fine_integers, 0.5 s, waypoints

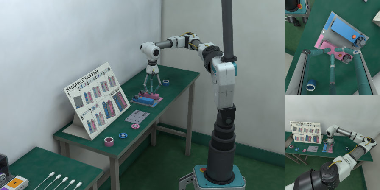R 414 -349 44, 1 0 -100, 87 -49 1, 16, tips 0 -14 199, 12 8 199, -13 8 199. Base. Camera 550 1823 1097, -3 -90 -44, -100 3 0
41420,-34914,4442,27049,15910,139,1620,0,-1397,19877,1242,755,19873,-1289,767,19861,0,0,0

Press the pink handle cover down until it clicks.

41382,-34936,3349,26998,15871,19,0,0,-403,19606,-63,-38,19465,39,-7,19462,12,-16,1
